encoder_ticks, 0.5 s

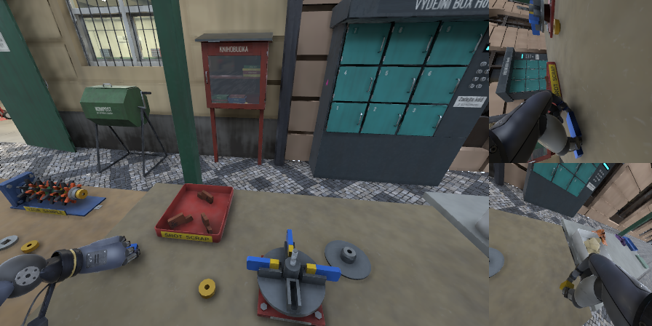R joints 139 70 -115 127 -102 93 -99, 450 -332 1052, 0 0 -100, 86 -50 0, 0, tips 15 37 124, 16 58 125, 7 45 63, -10 43 55, -22 42 51. L joints 114 132 -125 125 90 -33 -87, 355 489 831, 59 39 -70, -55 84 1, 31, tips 13 -15 124, 13 -78 125, 6 -44 68, -10 -40 61, -21 -39 55. Torso joints 603. Base. Camera 135 30 1342, 82 30 -48, 34 -94 0
3633,2847,734,3489,890,3110,920,0,15,37,124,16,58,125,7,45,63,-10,43,55,-22,42,51,3341,3549,628,3471,3073,1671,1058,31,13,-15,124,13,-78,125,6,-44,68,-10,-40,61,-21,-39,55,603,0,0,2048

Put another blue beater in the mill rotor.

3632,2846,734,3488,889,3110,920,0,19,64,112,21,33,113,7,45,63,-11,42,56,-22,42,50,3326,3493,800,3512,3191,1481,1118,17,18,-52,113,19,-42,114,6,-44,64,-10,-41,57,-21,-41,51,604,0,0,2048
